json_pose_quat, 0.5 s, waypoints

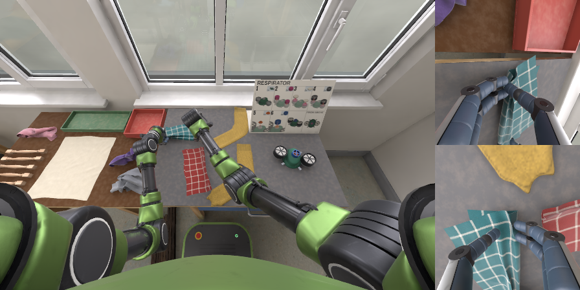R 633 110 787, 0 0 -100, -100 1 0, 23, tips 0 -21 146, 12 19 146, -12 20 147. L 618 303 791, 47 -2 -88, 88 -3 47, 0, tips 0 4 144, 12 -8 146, -12 -5 146. Base. Head 0 57. Camera 104 2 1518, 54 0 -84, 0 -100 0
{"right": {"position": [0.633, 0.110, 0.787], "rotation": [0.000, -0.702, 0.712, 0.002], "gripper": 0.023, "thumb": [0.000, -0.021, 0.146], "index": [0.012, 0.019, 0.146], "middle": [-0.012, 0.020, 0.147]}, "left": {"position": [0.618, 0.303, 0.791], "rotation": [0.174, 0.700, 0.672, 0.165], "gripper": 0.000, "thumb": [0.000, 0.004, 0.144], "index": [0.012, -0.008, 0.146], "middle": [-0.012, -0.005, 0.146]}, "base": [0.000, 0.000, 0.000], "head": [0.002, 0.999]}

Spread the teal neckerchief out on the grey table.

{"right": {"position": [0.633, 0.110, 0.779], "rotation": [0.001, -0.702, 0.713, 0.002], "gripper": 0.022, "thumb": [0.000, -0.018, 0.146], "index": [0.012, 0.018, 0.147], "middle": [-0.012, 0.018, 0.147]}, "left": {"thumb": [0.000, -0.016, 0.133], "index": [0.012, 0.009, 0.138], "middle": [-0.012, 0.011, 0.138]}}
